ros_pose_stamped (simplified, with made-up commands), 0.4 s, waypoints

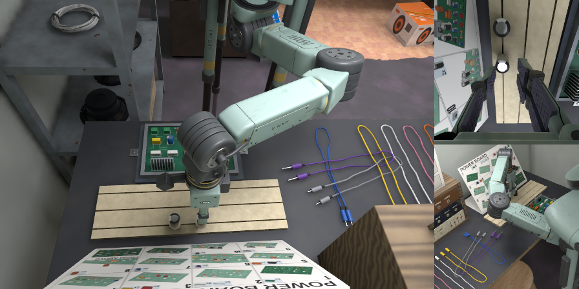R 780 -30 83, -1 0 -100, -97 -25 1, 33. Base. Camera 1051 11 694, -59 -5 -81, -18 98 6
pose: {position: {x: 0.7796, y: -0.0300, z: 0.0828}, orientation: {x: 0.792, y: -0.611, z: -0.004, w: 0.003}}
gripper: {position: 0.0331}
base: {forward: 0.0000, left: 0.0000, turn_left: 0.000}

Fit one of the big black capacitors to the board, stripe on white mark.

pose: {position: {x: 0.7866, y: -0.0302, z: 0.0766}, orientation: {x: 0.792, y: -0.611, z: -0.001, w: 0.000}}
base: {forward: -0.0003, left: 0.0001, turn_left: 0.000}
